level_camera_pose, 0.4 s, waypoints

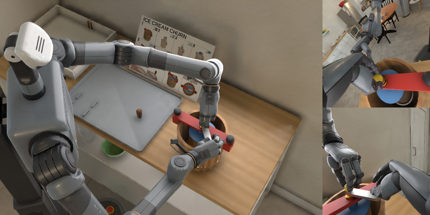R 168 1323 851, 22 59 78, 94 -35 1, 13, tips 17 33 124, 25 62 125, 6 62 125, -13 40 67. L 145 1313 937, -1 100 2, 8 -2 100, 21, tips 18 -27 123, 25 -64 125, 6 -65 124, -14 -42 56. Base. Camera 1572, -2 79 61, 100 2 0
R542831463522559578594465501013t500500500i500500500m500500500r500500500 L536828484499600502508498600021t500500500i500500500m500500500r500500500 B500500500

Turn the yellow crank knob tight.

R542831463522559578594465501012m500499499r500500499 L536829484500600501429499570027t500502500i500496500m500495499
